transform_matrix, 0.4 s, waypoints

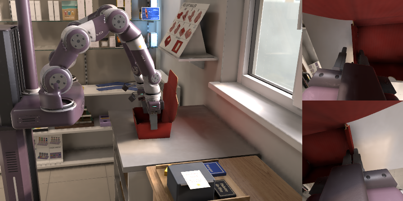R 444 -110 61, 5 0 -100, -6 -100 0, 9. L 452 97 68, 18 14 -97, -29 -94 -19, 35. Base. Camera 178 -1361 598, 19 93 -31, 98 -20 1
right matrix: 0.997 -0.056 0.048 0.444 -0.057 -0.998 0.002 -0.110 0.047 -0.004 -0.999 0.061; gripper: 0.009
left matrix: 0.939 -0.294 0.177 0.452 -0.320 -0.937 0.142 0.097 0.124 -0.190 -0.974 0.068; gripper: 0.035
base: 0.000 0.000 0.000

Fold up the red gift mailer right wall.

right matrix: 0.998 -0.052 0.044 0.443 -0.052 -0.999 -0.001 -0.112 0.044 -0.002 -0.999 0.052; gripper: 0.000
left matrix: 0.855 -0.445 0.267 0.455 -0.492 -0.859 0.143 0.100 0.166 -0.254 -0.953 0.069; gripper: 0.038
